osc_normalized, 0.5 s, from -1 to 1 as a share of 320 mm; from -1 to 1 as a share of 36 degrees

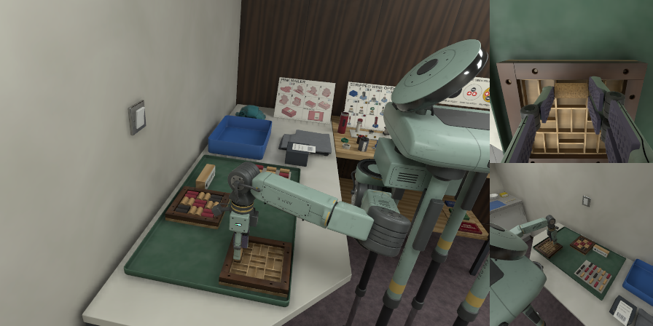R 626 255 64, 0 0 -100, 0 -100 0, 43. Base. Camera 515 989 741, 13 -88 -46, -98 -18 6

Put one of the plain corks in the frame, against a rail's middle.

[0.001, 0.000, -0.028, 0.000, 0.000, 0.000, 0.03, 0.000, 0.000, 0.000]
